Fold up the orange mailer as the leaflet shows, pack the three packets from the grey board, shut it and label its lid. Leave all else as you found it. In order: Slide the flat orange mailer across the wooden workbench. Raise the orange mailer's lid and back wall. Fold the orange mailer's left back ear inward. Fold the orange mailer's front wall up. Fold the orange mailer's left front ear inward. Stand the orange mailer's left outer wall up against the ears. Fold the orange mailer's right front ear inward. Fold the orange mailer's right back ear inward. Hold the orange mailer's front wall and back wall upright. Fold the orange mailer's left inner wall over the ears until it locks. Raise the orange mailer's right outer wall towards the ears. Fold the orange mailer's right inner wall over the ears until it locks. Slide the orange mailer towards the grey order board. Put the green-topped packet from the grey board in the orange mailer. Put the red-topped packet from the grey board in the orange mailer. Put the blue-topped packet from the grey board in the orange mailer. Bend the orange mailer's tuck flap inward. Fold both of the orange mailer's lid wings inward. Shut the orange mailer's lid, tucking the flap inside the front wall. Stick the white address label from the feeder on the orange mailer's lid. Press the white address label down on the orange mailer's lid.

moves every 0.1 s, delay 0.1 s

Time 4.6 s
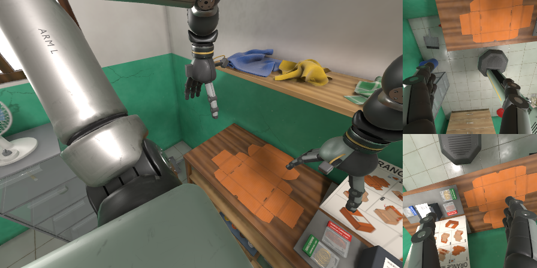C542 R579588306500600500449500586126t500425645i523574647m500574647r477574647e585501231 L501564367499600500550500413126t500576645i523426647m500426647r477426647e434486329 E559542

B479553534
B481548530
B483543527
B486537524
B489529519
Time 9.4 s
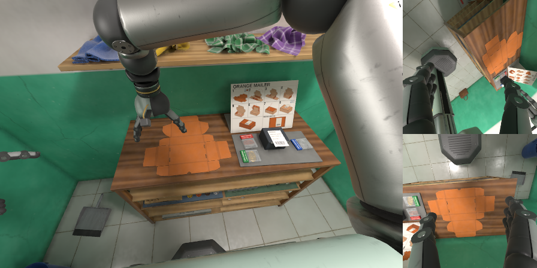C548 R466586339500600500401500489126t500425645i523574647m500574647r477574647e537500314 L373597301546585526538454580126t500576645i523426647m500426647r477426647e361528207 E493548

L530536530489484484500e487538531
L533534530488486485500e490536535
L535532530487488487500e492531538
L537528530486490490500
L537526527485491493500
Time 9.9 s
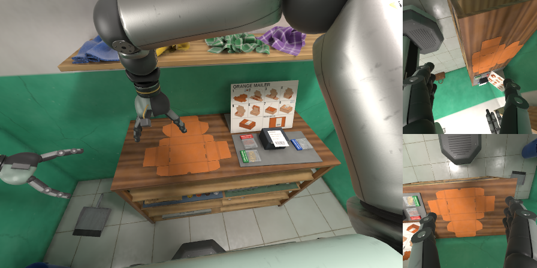C548 R467586338500600500401500489126t500425645i523574647m500574647r477574647e537500314 L390617317563574524501468595126t500576645i523426647m500426647r477426647e354548224 E493548

L536523526485491495500e500513542
L532519524486492498500e504505541
L528515522487492500500e504500540
L525515518488493502500e507497537
L520513516489493504500e506494536
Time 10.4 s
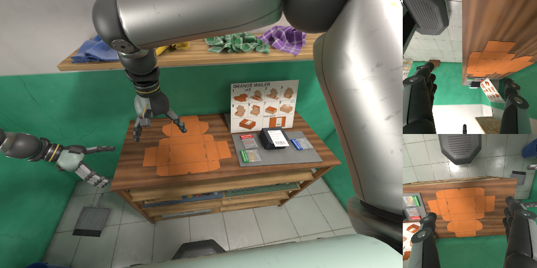C548 R466586338500600500401500489126t500425645i523574647m500574647r477574647e537499313 L408629331565575514484496599126t500576645i523426647m500426647r477426647e355553247 E493548

L515510514490493504500e507490532
L511508513491493505500e509489529
L507506512493494506500e508489526
L505504510494495506500e508490523
L503503507495495505500e508491518
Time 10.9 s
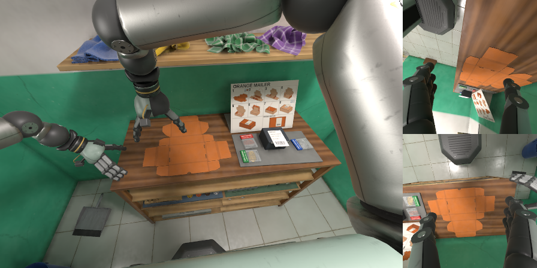C548 R466586338500600500401500489126t500425645i523574647m500574647r477574647e537499313 L415636340557582507471512595126t500576645i523426647m500426647r477426647e359548263 E493548

L501502505497496504500e507493513
L500500504498497503500e505494510
L501499503499498502500e504495508
hold
L501499500500500501500
